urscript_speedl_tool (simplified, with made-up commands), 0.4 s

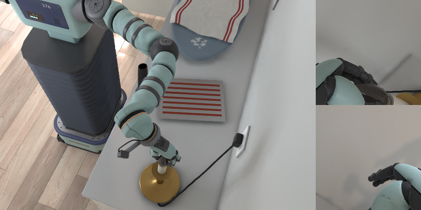R -591 684 590, 83 3 -55, -55 19 -82, 81, tips 13 -10 103, 18 89 104, 3 90 105. L 49 851 275, -1 100 0, -95 -1 32, 24, tips 15 -21 104, 21 -57 105, 5 -57 105. Camera 1145, 3 88 47, 100 -4 0

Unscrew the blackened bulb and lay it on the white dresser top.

right: speedl(in_tool([0.000, 0.001, -0.001, 0.00, 0.00, 0.00]), a=5)
right: rq_move(0)
right: set_thumb([0.000, 0.000, 0.000])
right: set_index([0.000, 0.000, 0.000])
right: set_middle([0.000, 0.000, 0.000])
left: speedl(in_tool([0.000, 0.000, -0.004, 0.02, 0.02, -0.83]), a=5)
left: rq_move(227)
left: set_thumb([0.000, 0.000, 0.000])
left: set_index([0.000, 0.000, 0.000])
left: set_middle([0.000, 0.000, 0.000])
